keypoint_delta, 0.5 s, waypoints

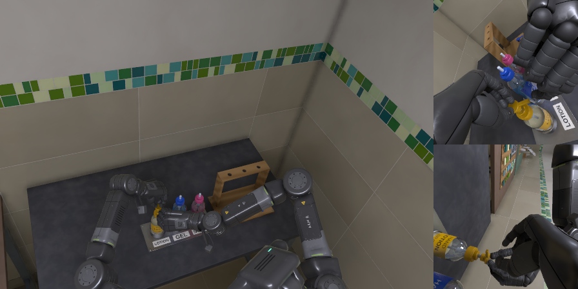R -33 1167 752, -41 53 74, -89 -5 -46, 11, tips 15 29 125, 15 65 125, 7 44 74, -10 40 66, -21 39 60. L -65 1189 813, 6 99 9, -85 10 -52, 3, tips 14 -38 124, 24 -56 125, 6 -56 126, -10 -40 66, -21 -39 59. Base. Camera 1382, 10 71 69, 99 -13 0

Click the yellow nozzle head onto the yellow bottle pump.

R500500500496500498504500502t500500499i501499500m500500500r500500499l499500499 L499522498503499501493501499t501500500i499501500m500500500r500500500l500500500 B500500500
